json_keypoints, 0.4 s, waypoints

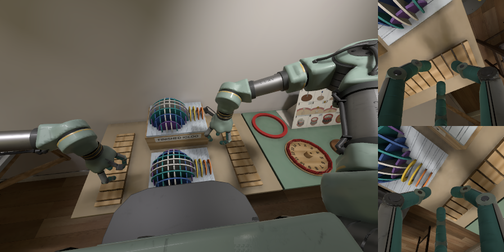R 432 -178 199, 1 1 -100, 8 -100 -1, 40, tips 0 -28 146, 24 14 146, -24 14 146. L 340 271 172, 0 -1 -100, -100 0 0, 40, tips 0 28 147, 24 -14 147, -24 -14 147. Base. Camera 104 -8 683, 65 -8 -75, -11 -99 0
{"right": {"points": [431.4, -178.9, 319.2, 429.7, -148.5, 199.3, 434.5, -208.0, 199.0], "thumb": [0.0, -27.9, 146.4], "index": [24.3, 13.7, 146.4], "middle": [-24.0, 13.9, 146.3]}, "left": {"points": [339.3, 272.4, 291.9, 309.6, 271.5, 171.8, 369.6, 271.4, 171.9], "thumb": [0.0, 28.2, 146.9], "index": [24.2, -13.7, 146.9], "middle": [-24.2, -14.0, 146.5]}, "base": [0.0, 0.0, 0.000]}

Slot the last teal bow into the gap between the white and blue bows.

{"right": {"points": [432.4, -267.8, 293.9, 434.6, -237.9, 174.0, 430.7, -297.2, 173.9], "index": [23.8, 13.7, 146.4], "middle": [-24.0, 13.8, 146.4]}, "left": {"points": [339.2, 271.1, 292.2, 309.5, 270.3, 172.2, 369.4, 270.3, 172.3], "thumb": [0.0, 28.2, 146.8], "index": [24.1, -13.6, 147.0], "middle": [-24.5, -14.2, 147.2]}}
